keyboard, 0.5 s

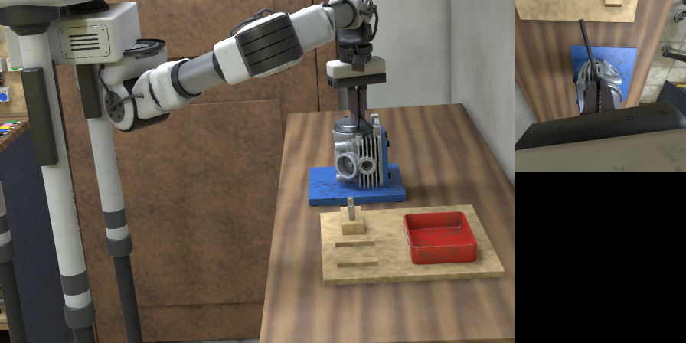R 169 485 1703, 0 100 0, -98 0 -20, 4. Base. Camera 657, -3 32 95, 100 8 0

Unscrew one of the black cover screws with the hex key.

> d1 f2 s2 x4
